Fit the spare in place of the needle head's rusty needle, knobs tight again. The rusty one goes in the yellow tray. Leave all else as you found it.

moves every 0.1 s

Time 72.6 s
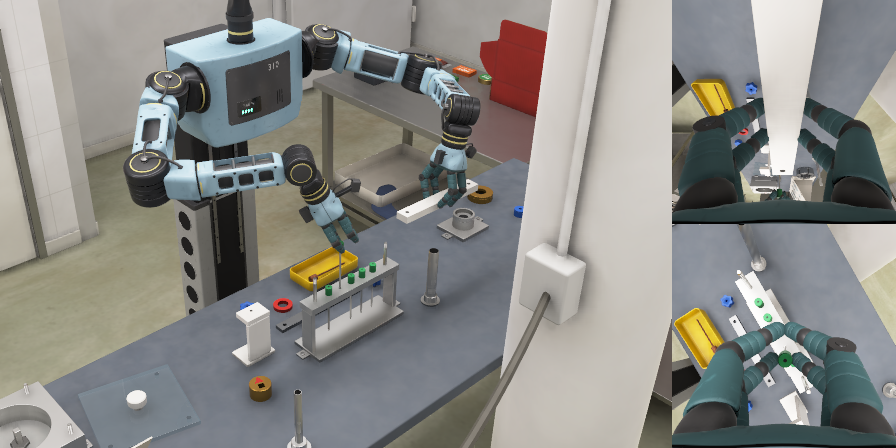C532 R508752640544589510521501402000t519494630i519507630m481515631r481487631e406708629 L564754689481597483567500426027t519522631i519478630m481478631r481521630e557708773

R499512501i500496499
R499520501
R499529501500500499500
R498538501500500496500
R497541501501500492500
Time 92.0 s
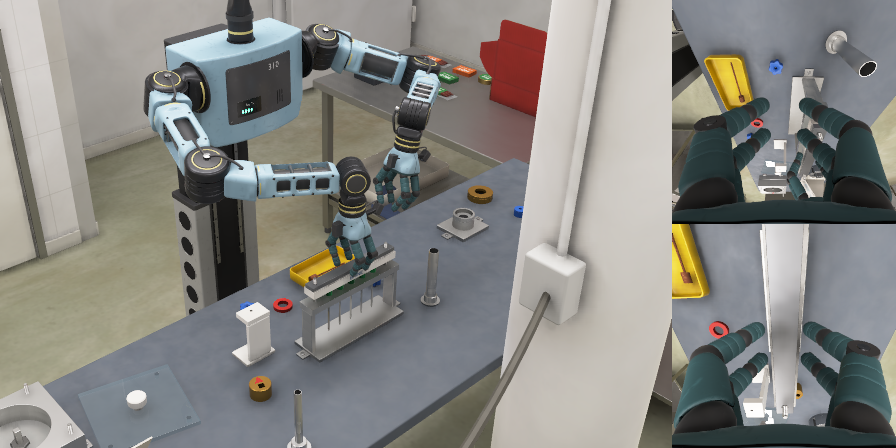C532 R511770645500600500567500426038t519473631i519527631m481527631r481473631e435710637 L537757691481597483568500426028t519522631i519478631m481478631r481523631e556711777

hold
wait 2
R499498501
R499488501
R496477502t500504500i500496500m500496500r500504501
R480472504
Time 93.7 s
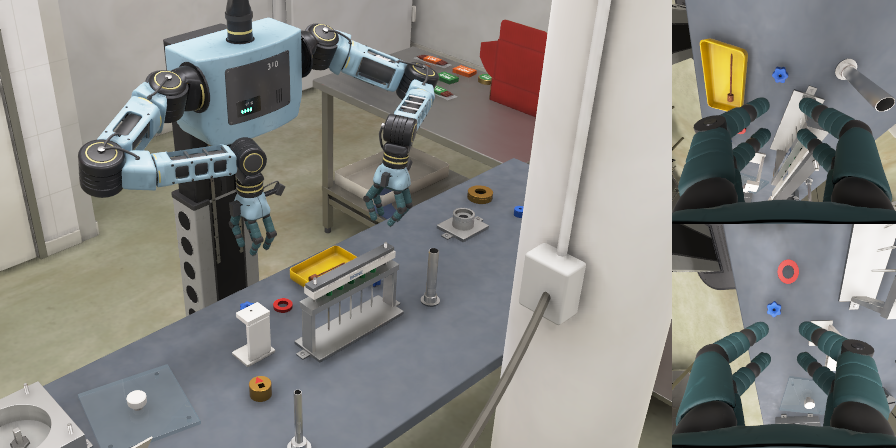C532 R453767657501600499565499424029t519477631i519522631m481522631r481477631e383704632 L531769690489599491589505455028t519522631i519478631m481478631r481523631e555715771

R474567507 L478564495513455492500
R489575503 L483569497509465493500
R496574503 L490569499505477495500
R498562502 L495559501502489497500
R499547503 L498544502
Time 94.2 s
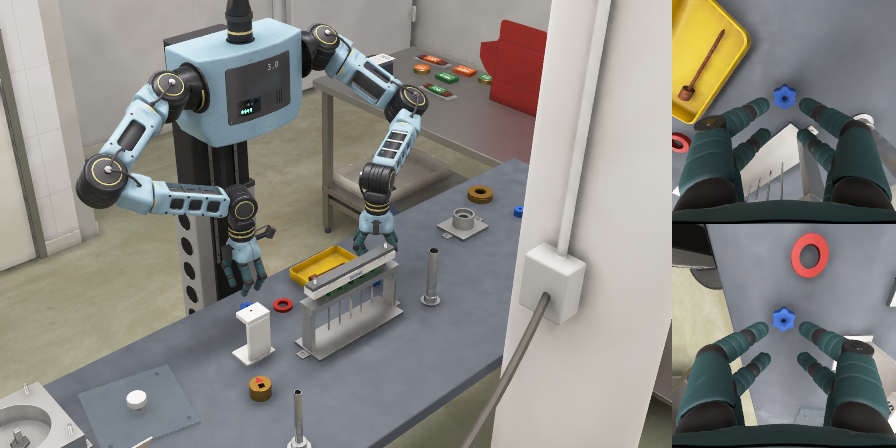C532 R448797658500600500565500424029t519477631i519522631m481522631r481477631e381713635 L526797689499600500600501494028t519522631i519478631m481478631r481523631e547727761

R499527502 L499526502
hold
R500503501500500500500
hold
hold
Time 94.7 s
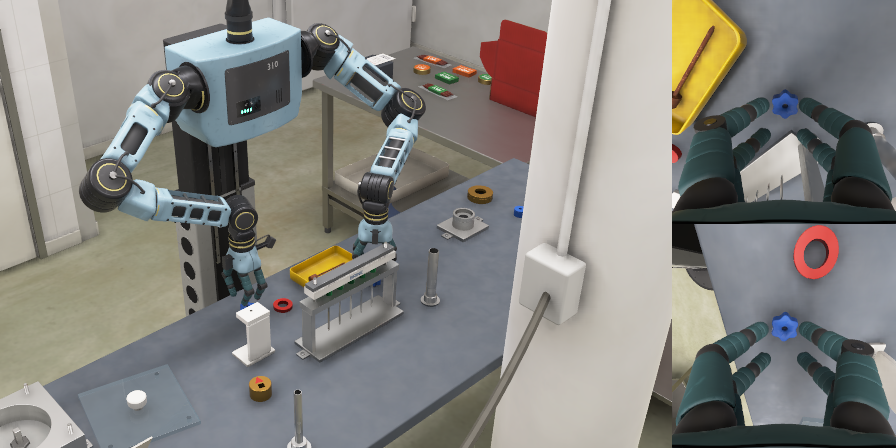C532 R448802658500600500565500424029t519477631i519522631m481522631r481477631e382716636 L526802689500600500600500494028t519522631i519478631m481478631r481523631e546729761

hold
hold
hold
R501500501
L500499502
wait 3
R500507501500503500500 L500507501
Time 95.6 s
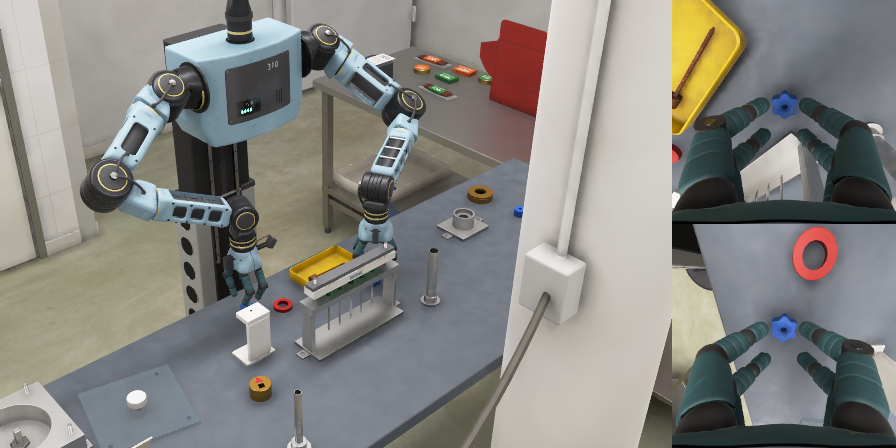C532 R449802658500600500565500424029t519477631i519522631m481522631r481477631e382716636 L526801689500600500600500494028t519522631i519478631m481478631r481523631e546729761

R501514502500506500500 L500515501500499499500
R501519502500507500500 L500521501
R501520502500506500500 L500521501
R500519501 L500519501500500500500
R500517502 L500516501
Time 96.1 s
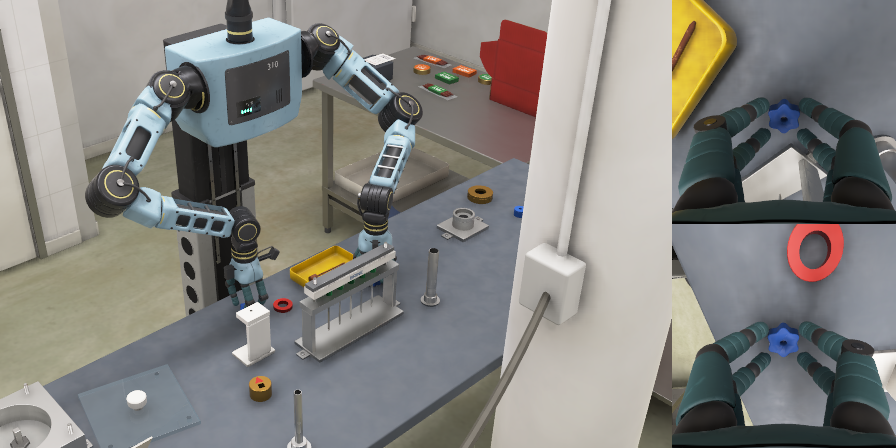C532 R449810658500600500559501419029t519477631i519522631m481522631r481477631e385719636 L526810689500600500600500495028t519522631i519478631m481478631r481523631e543732760

R499511501 L500511501
hold
hold
Rt500505500i500495500m500495500r500505500 Lt500495500i500505500m500505500r500496500
hold
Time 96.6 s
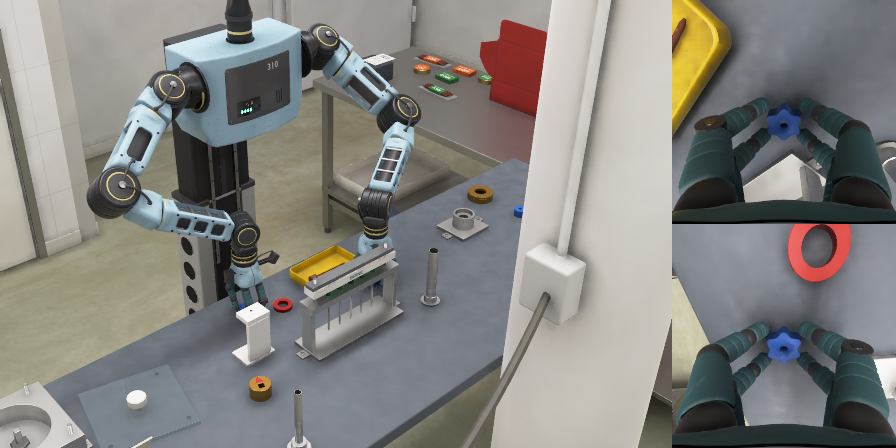C532 R449812658500600500559500419025t519479631i519521631m481521631r481479631e385721637 L526812689500600500600500495025t519520631i519479631m481479631r481521631e543733760

Rt500505500i500495500m500495500 Lt500495500i500505500m500505500r500496500
Rt500505500i500495500m500495500r500505500 Lt500495500i500505500m500505500r500496500
Rt500505500i500495500m500495500r500505500 Lt500495500i500505500m500505500r500496500
Rt500505500i500495500m500495500 Lt500495500i500505500m500505500r500496500
Rt500501500i500499500m500499500r500501500 Lt499500500i500501500m500500499r500496500
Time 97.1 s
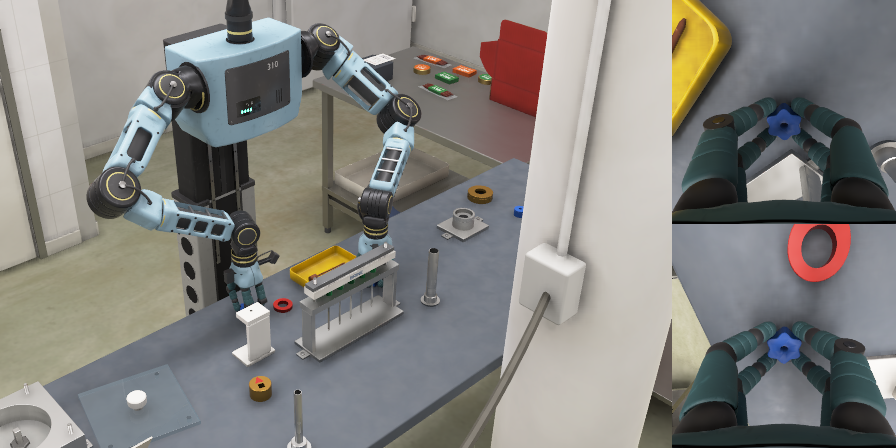C532 R449812658500600500559500419015t519485632i519516632m481516632r481484631e385721637 L526812689500600500600500495014t519514632i519485632m481484632r481517631e543733760

Rt500504498i500494497m500494497r500505498 Lt500497499i500504498m500504498r500496499
Rt500507497i500489495m500489495r500510496 Lt500494497i500509496m500510496r500492497
Rt500509496i500486494m500486494r500513495 Lt500491496i500514494m500515494r500488495
Lm500514495
hold
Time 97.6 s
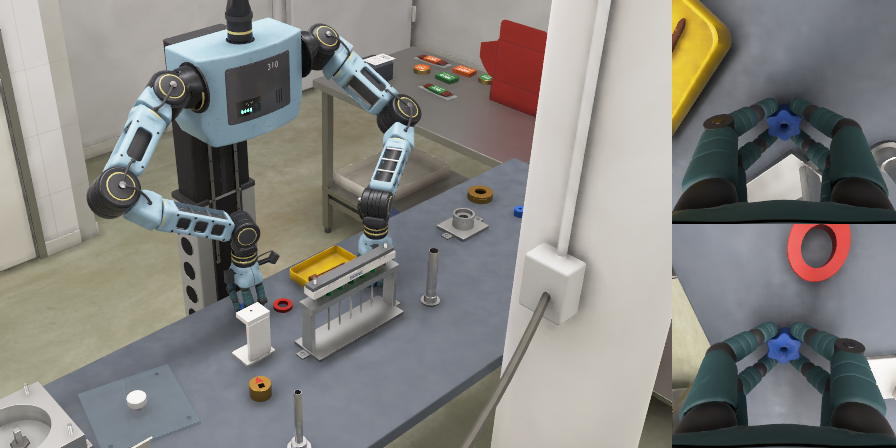C532 R449812658500600500559500419012t519486630i519514631m481514630r481486631e385721637 L526812689500600500600500495011t519513630i519486630m481486630r481515631e543733760

hold
R500489501499499500500 L499491501500498500500
R500476501499497500500 L499481501500496500500
R500458501500495500500 L500468501500493500500
R500444501500493500500 L500459501500490500500
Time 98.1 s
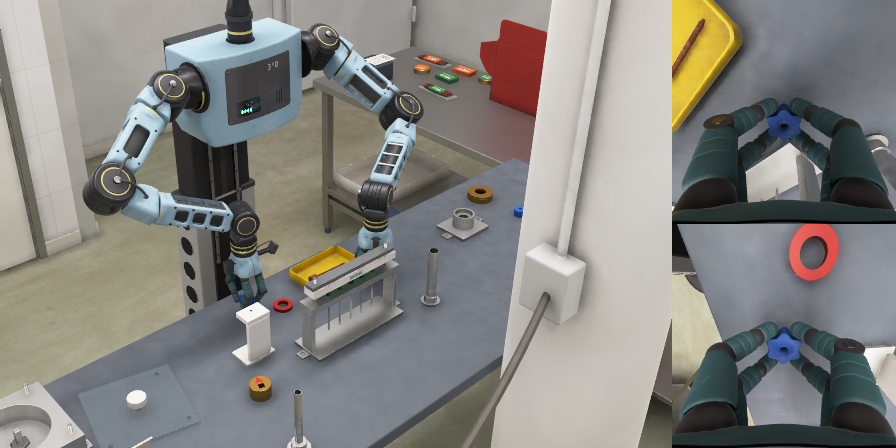C532 R449803658500600500562500421012t519486630i519514631m481514630r481486631e383718636 L526805689500600500600500500011t519513630i519486630m481486630r481515631e544731761

R500432501500491500500 L500450501500488500500
R500426501500490500500 L500445501500487500500
R500424501500490500500 L500441501500486500500
R501424500500490501500 L500439501500486500500
R509428494500489501500 L499438501500486500500
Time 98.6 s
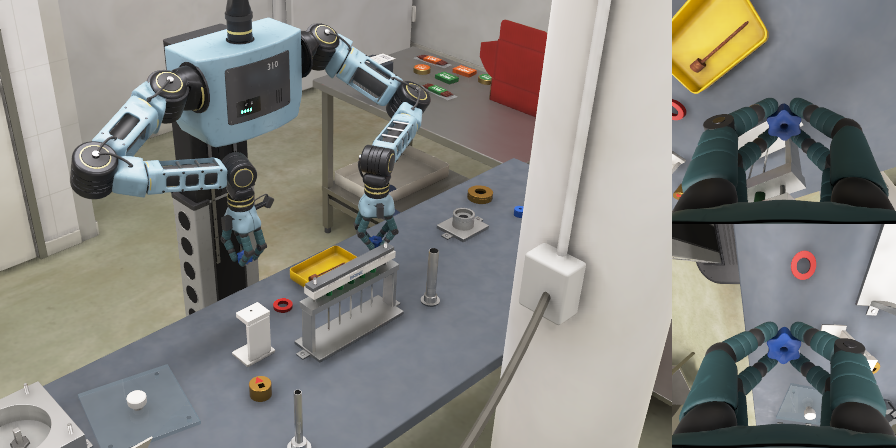C532 R449772658501600500572499431012t519487630i519514631m481514630r481486631e378706634 L526781689500600500598500520011t519513630i519486630m481486630r481515631e549725762

R520436485500488501500 L500438499500485500500
R536455473500488501500e531489486 L502442490501481500500
R549474463500489500500 L504449479501477501500
R558489456500489500500 L506461466501474501500
R560496454500489500500 L506474457500473500500
